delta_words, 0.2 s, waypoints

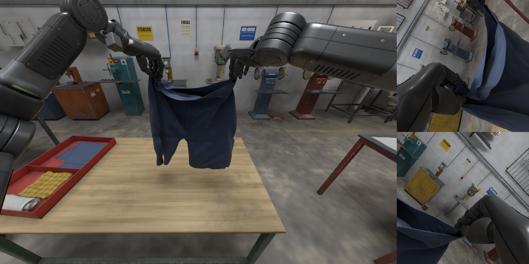R 128 93 516, -1 82 57, -18 -57 80, 0, tips 11 50 122, 22 48 125, 2 54 128, -13 47 122, -28 49 109. L -158 93 513, 0 91 42, -81 24 -53, 0, tips 12 -50 120, 22 -58 126, 2 -58 126, -12 -49 122, -28 -51 109. Base. Camera 1495, 0 54 84, 100 0 0

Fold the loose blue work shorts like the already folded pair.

R right 1 down 3 near 2 tipnear 1t510534478i496478488m503481490r500501500l500500500 L down 2 near 2 tipnear 1 cw 3 tipleft 1t508474483i498526488m503513493r500500500l500500500 B500500500
